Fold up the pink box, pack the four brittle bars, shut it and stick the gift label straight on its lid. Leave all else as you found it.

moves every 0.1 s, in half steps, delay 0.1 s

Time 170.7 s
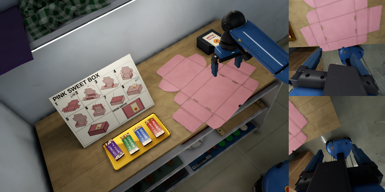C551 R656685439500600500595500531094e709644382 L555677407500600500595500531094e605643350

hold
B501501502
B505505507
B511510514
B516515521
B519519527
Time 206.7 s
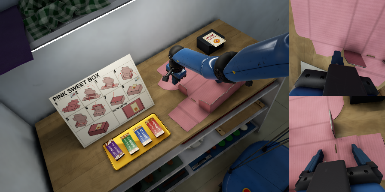C551 R565730446464582544577500564093e654652389 L501723436489599514562517423000e544628368

L498504502
hold
R504526499 L498504500
R504532499 L503508494498500500500
R504538499 L508510489
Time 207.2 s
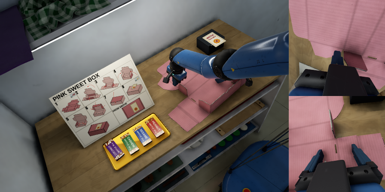C551 R565730446464582544577500564093e654652389 L501724435489598514562518424000e543628368

L510500485
R504540499 L510486485
L510480485
L513478484
L515478480502500500500
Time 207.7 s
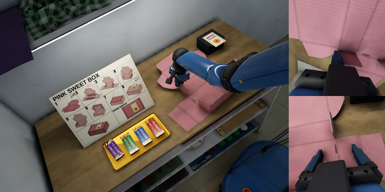C551 R565730445463582544577500564093e653652389 L504721431489598514562518423000e549636359

L520480479505500505500
L523484473507500507500
L525488470511500508500
L525494468511500508500
L525500468511500508500
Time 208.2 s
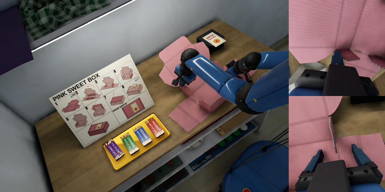C551 R565730445463582544576500564093e653652389 L510714424482596522560528426000e559646344

L526506466507500507500
R504538499498502498483 L528514466503500505500
R504530499500502500500 L528520466502500500500
R502524498500504502460 L525522468
R502516498500504500460 L521520469
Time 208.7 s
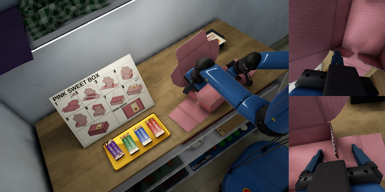C551 R565730445463582544576500564093e653652389 L518713415476592530558538428000e569651328

R503512496500502500460 L518516475
R504508499502502502460 L510510485
R506506501502502502465
hold
R504506501502502500460
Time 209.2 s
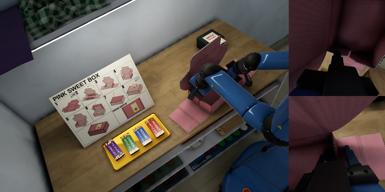C551 R565730445463582544577500564053e654652389 L521715409476593529559538428000e572651322

R502506498502500500460
R502506498500500502472
hold
R506508501502500500500
hold
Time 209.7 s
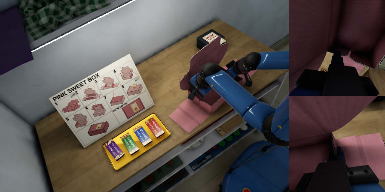C551 R565730445463582544578501563007e654652389 L522715409477593529559537428000e572651322

hold
hold
R506512501
R506518501 L498502498498498500514
L495482483491490491507
R506518501 L489462470486478484513
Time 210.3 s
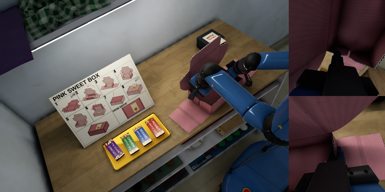C551 R565730445463582544577500564007e654652389 L522715408477593527560536429000e572651322

L476470462489462480500
L467490454491446478516
L464500450491440478500
L464502448493440481507
L464502450493440481500
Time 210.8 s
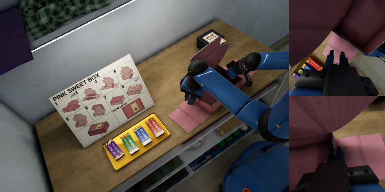C551 R565730445463582544577500564007e654652389 L515710395488599511591516461028e569651324

L463502454493440483500
L456508461494438487500
L448516467495438491500
L446520471497438495500
L444520471497438495500
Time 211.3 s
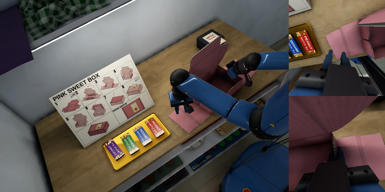C551 R565730445463582544577500564007e654652389 L503712383497600503598502519029e563650327

L446520469497438495500
L450524472496442497500
L463548480496462497500
L478568488498482500500
L490548496
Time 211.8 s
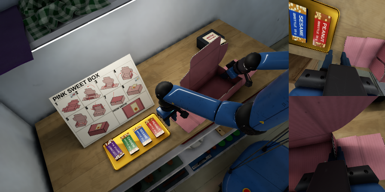C551 R565730445463582544577500564007e654652389 L490722376501600500578500562029e554648331

L498516500
hold
hold
hold
hold
L499502506
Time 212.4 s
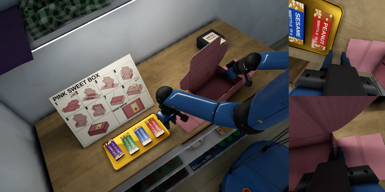C551 R565730445463582544577500564007e654652389 L490726375500600500578501563029e553647331

L499504506
L497502504
hold
hold
L507518497500498498500
L512534490500496498500
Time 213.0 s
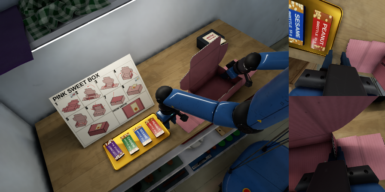C551 R565730445463582544577500564007e654652389 L489726376500600500578501563029e553647332

L509532493
L506522501
L509516509
L514516512
L515510510
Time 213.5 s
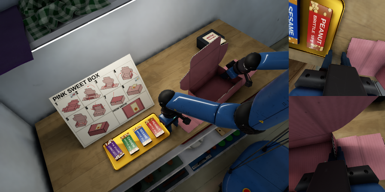C551 R565730445463582544577500564007e653651389 L491731374499600499576501564030e553647331

L511504506
L509492506
L509480506503500496500
L507466509505500495500
L510462512508500489500
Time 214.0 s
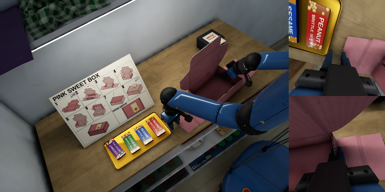C551 R565730445463582545577500563007e654652389 L494729376500600500576500564029e555648330

L516468517518500479500
L519476521525500470500
L524486524528500466500
L528496527525500468500
L526502524516500478500
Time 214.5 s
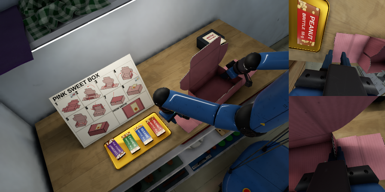C551 R565730445463582544577500563007e654652389 L499721380521596518573472562029e553648329

L523500522508500491500
L521486520497500504500
L519472519490500513500
L523466522483500520500
L524464524480500523513
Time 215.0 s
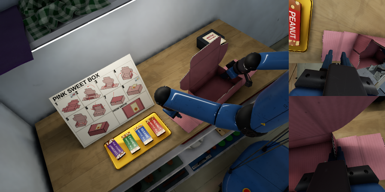C551 R565730445463582544577500563007e654652389 L506718386526594522572466561029e555648329

L526466524480500523500
R506518501 L526470526480500521526
L528478527485500518500
L530486529490500513534
L532494529
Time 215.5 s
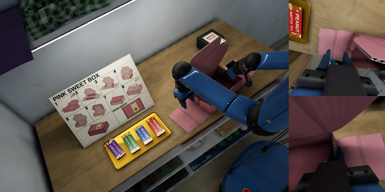C551 R565730445463582545577500563007e654652389 L513708393505600505576493564048e563650330

L530500529
L519502519
hold
hold
L498502502
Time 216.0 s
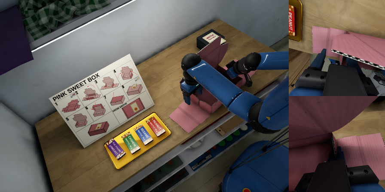C551 R565730445463582544577500563007e654652389 L520708398503600503576496564068e564649331

L492502499498500500475
L463504476498500502500
L435508451497500504460
L423514439497500504460
L423518439497502504460
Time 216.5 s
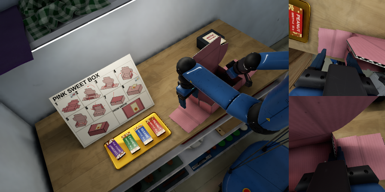C551 R565730445463582544577500563007e654652389 L512708392502600501576498565068e563649330

L428532442498502502460
L435548449498500502473
L451568464
L471576479
L487550490
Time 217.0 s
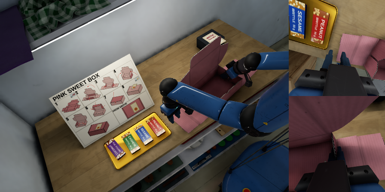C551 R565730445463582544577500563007e654652389 L494720377501600500577499564028e557649330

hold
hold
hold
hold
hold
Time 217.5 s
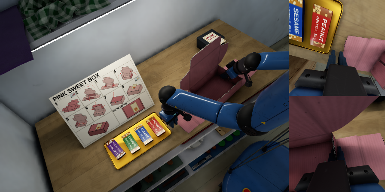C551 R565730445463582544577500563007e654652389 L493726375500600500577500564013e555648330

L499520504
L499538504
L501534504
L503522505
L509512508
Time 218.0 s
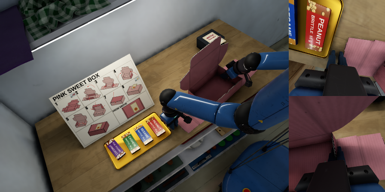C551 R565730445463582545577500563007e654652389 L493732376500600500577500564013e554648331

L512504512
L509498509
L505492507
L505482507
L507472507
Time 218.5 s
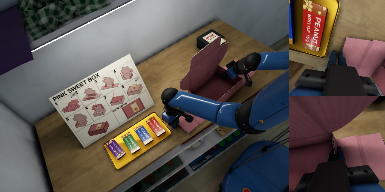C551 R565730445463582545577500563007e654652389 L494731377499600500577501564011e555648331

L512466512505500493500
L516462515510500487500
L519466519518500477500
L525472522525500468500
L530484527528500466500
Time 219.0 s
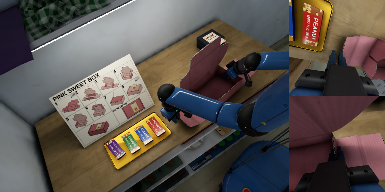C551 R565730445463582545577500563007e654652389 L498722380511599509576485563011e555648330

L534496530525500468500
L534504530518500477500
L526502524508500489509
L520490517498500502500
L516476515490500513518
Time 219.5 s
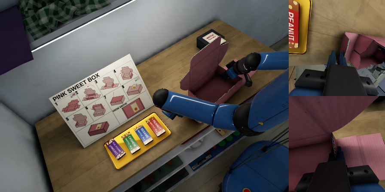C551 R565730445463582545577500563007e654652389 L505720386530592525571461559012e553647330

L518468517485500520500
L521466520480500521530
L523468522480500523500
L526470524480500523519
L530476527485500518500
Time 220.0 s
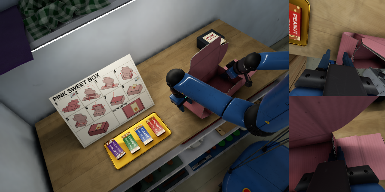C551 R565730445463582545577500563007e654652389 L511711391511599509576486563048e560649330

L532484529490500513513
L532494529
L532502529
L519504519500500500500
hold
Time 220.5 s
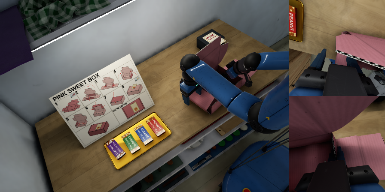C551 R565730445463582545577500563007e654652389 L519708398503600502577496564068e564649332

hold
hold
L519514519505500495500
L537524534508500487500
L539528537508500487500
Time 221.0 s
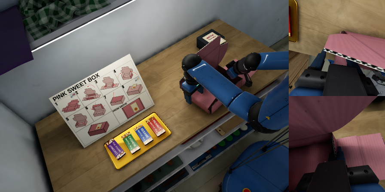C551 R565730445463582545577500563007e654652389 L523710400506600505576492564068e564649332

L535528534508500489500
L530526527505500497500
L523524522501500504486
L512526514508500515500
L501526508514500527474
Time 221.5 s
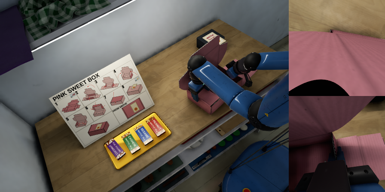C551 R565730445463582544577500563007e654652389 L531716408509599510576487563068e565649334

L493530503517498533500
R506518501500500500523 L490534500519496535469
R504516501 L490536500520494538500
R502514498502496500500 L490540500521494536486
R504510501 L484536497521494534500
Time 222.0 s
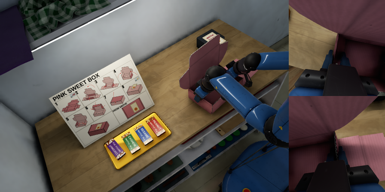C551 R565730444463582544577501563022e654651389 L527722407475593526576502565025e573651322

R497502508500500500494 L503498507495500493500
R497502508500500500500
R497504506
L498502500498500500500
hold
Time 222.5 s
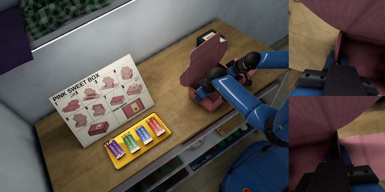C551 R564730445463582543577501564023e654652389 L528723408475593526576502565021e573652320

hold
R500500500500500500500
R500500500
hold
hold
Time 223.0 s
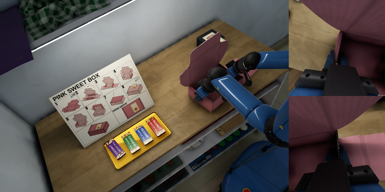C551 R564730445463582543577501564023e654652389 L527723407475593526576502565020e573651320

R500500500500500500513 L494506499506498511500
L490512498513498522500
L492514499514498525500
L491512503516498525497
R500500500 L491508505517500519506
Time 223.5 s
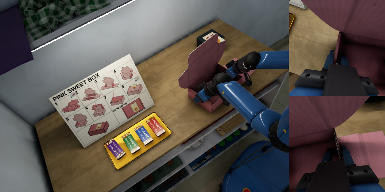C551 R564730445463582543577501564036e654652389 L526724408462586534575507566023e575652317

L491506505516500513490
L491508505509500509500
L494514501
L496520497499498504500
L498526498
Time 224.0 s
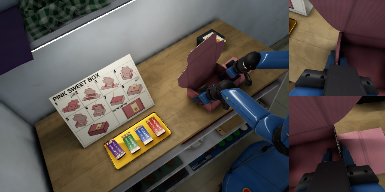C551 R564729445463582543577501564036e654652389 L524725409456578544575506566017e576652313

L498528498
L498530498
L498530498496498501508
L498530500
hold
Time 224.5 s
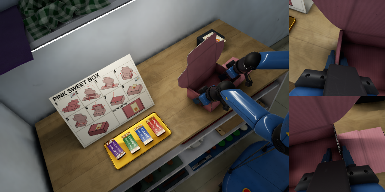C551 R565729445463582543577501564036e654651389 L524727408456580542574506567017e576651315

hold
hold
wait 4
R497504508
R496504510
hold
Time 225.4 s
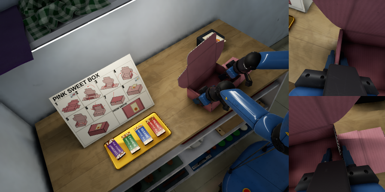C551 R565729445463582544577501564036e654652389 L525728408457580542575506566017e576652315

hold
hold
R497504504 L494510501503494507514
R498502502 L490500500503490507505
R500502500 L489492502503490507500
L493488503
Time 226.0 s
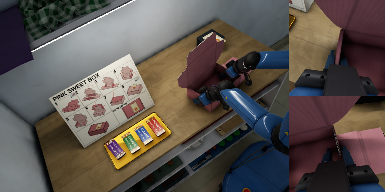C551 R564729445463582543577501564036e654652389 L524727408456580541573506568017e576652315

L496490501
L498496500499500504488
L498506498500500502500
R500504500 L498514500
L498518500
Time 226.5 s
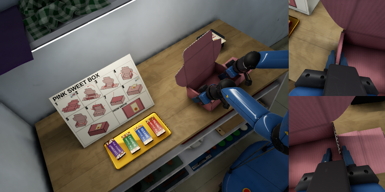C551 R564729445463582543577501564036e654652389 L523726409453579541572507569016e576652314

L498524500
L498526500
L496526499500496502515
L496526499499496504503
L496526499
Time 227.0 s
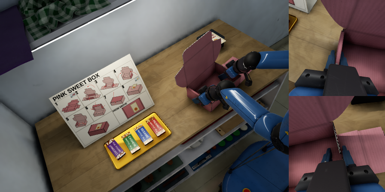C551 R564729445463582543577501564036e653651389 L524727408455579541572505569016e575651315

hold
L494520499501496506493
L494520499
hold
hold
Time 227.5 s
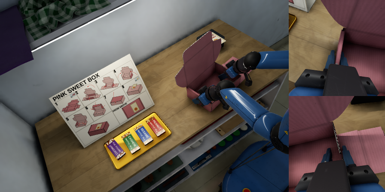C551 R565729445463582543577501564036e653652389 L524728408455580540572506569017e575652316

R502468514491496491500 L494514499501496506503
R504432525483492479496 L492508499501494508506
R498418524474494474500 L492500499
R500424522468498473500 L494498499
R531450531470500473500 L496494499
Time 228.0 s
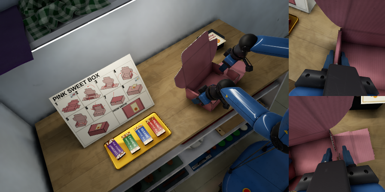C551 R565715449475592529575499566036e650652391 L523727408454580539571507570023e575652316

R567478539474500476500 L496492499
R584492544475500478500 L498492500
R592496547477502478500 L500494498502498502490
R589506549480502483500 L502504498500500502490
R583518552486500488500 L500514500500500502490
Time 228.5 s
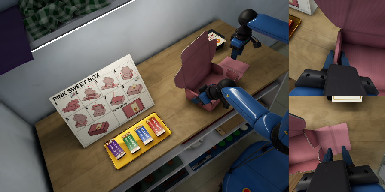C551 R585711461496600505575500566032e643650400 L523726408452579539570508571023e576652315

R574528558493500493500 L498518502
R566540557499500496500 L498522500500500500490
R548560544 L498526498500500502492
R528574529 L498528498
R512550516 L498530498
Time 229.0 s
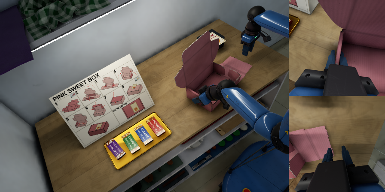C551 R602722473500600500575500567032e643649407 L523727408452579540571507570015e575651316

R501516508 L496530497497498504515
hold
L496528497501498506497
L496526499
L496522499501496506483
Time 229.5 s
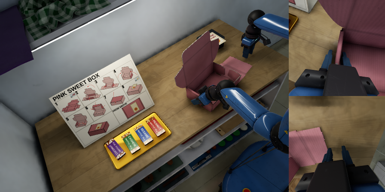C551 R603726474500600501575499566032e643649408 L523728408454580539571507570030e575652316

L496522499501496506500
L496520499
hold
hold
hold
